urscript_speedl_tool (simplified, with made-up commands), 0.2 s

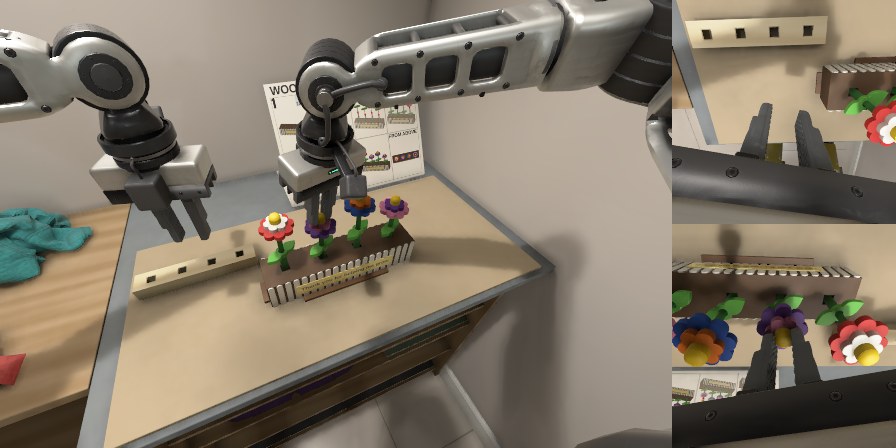R -27 290 326, -10 99 12, -80 0 -61, 17. L -210 274 270, 0 100 0, 99 0 13, 26. Base. Head -13 44. Camera 1285, 0 69 72, 100 0 0

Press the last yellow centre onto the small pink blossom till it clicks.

right: speedl(in_tool([0.002, -0.002, 0.000, 0.00, 0.00, 0.00]), a=5)
right: rq_move(255)
left: speedl(in_tool([0.000, 0.000, 0.000, 0.00, 0.00, 0.00]), a=5)
left: rq_move(195)
set_base([0.000, 0.000, 0.00])
set_head([0.00, 0.00])
